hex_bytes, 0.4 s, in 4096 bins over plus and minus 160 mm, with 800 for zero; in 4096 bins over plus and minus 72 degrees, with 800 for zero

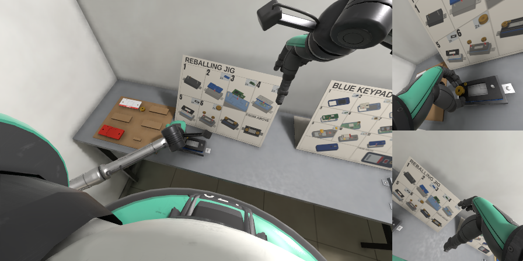R 202 274 311, 0 100 0, 25 0 97, 96, tips 15 -12 123, 21 106 124, 4 106 125, -13 107 122, -28 104 102. L -58 609 339, 1 100 0, 9 0 -100, 33, tips 15 -23 124, 24 -70 125, 6 -71 125, -10 -41 66, -21 -39 60. Base. Camera 665, 0 85 53, 100 0 0

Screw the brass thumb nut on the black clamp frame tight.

80080080080080080000080080080080080080080080080080080080080080080081180E7F18077F5423A7E800800800800800800800800800800800800800800800800800800
